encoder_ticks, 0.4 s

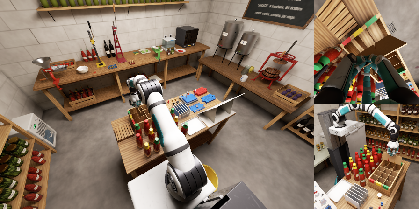R joints 2 58 64 0 58 88, 745 -29 250, 0 0 -100, -1 -100 0, 10, tips 0 -10 145, 10 -3 147, 8 13 146, -8 12 147, -10 -3 147. Torso joints 862. Base. Camera 15 148 1010, 61 -33 -72, -47 -88 0
2076,2708,2774,2049,2711,3047,10,0,-10,145,10,-3,147,8,13,146,-8,12,147,-10,-3,147,862,0,0,2048

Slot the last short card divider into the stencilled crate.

2073,2792,2655,2043,2793,3048,0,0,-8,144,6,1,144,6,8,145,-5,8,145,-6,1,145,862,0,0,2048
